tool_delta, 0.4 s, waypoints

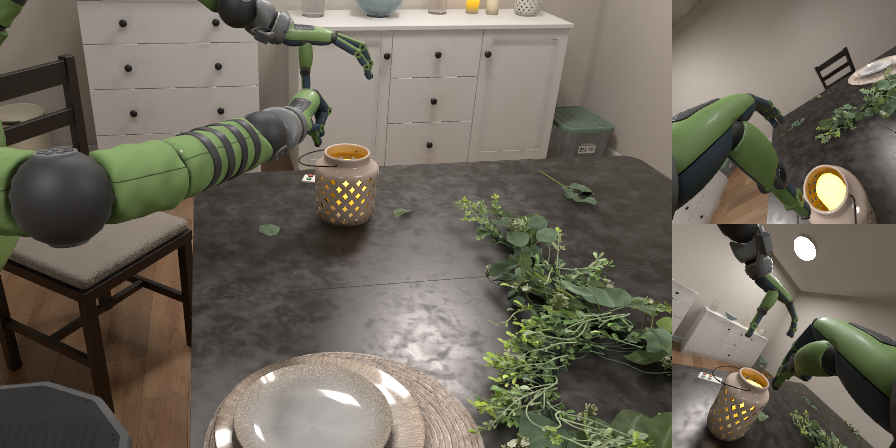R -21 443 1195, 29 70 66, 28 -72 64, 0, tips 17 33 146, 15 50 144, 7 34 83. L 12 395 1354, 44 90 5, -89 44 -11, 118, tips 15 28 141, 23 -110 144, 6 -110 143. Camera 1450, 1 47 89, 100 -3 0

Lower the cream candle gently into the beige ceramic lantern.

R500499498500500500500t499499500i500500500m500500500 L500501498500500500500t500500500i500500500m500500500
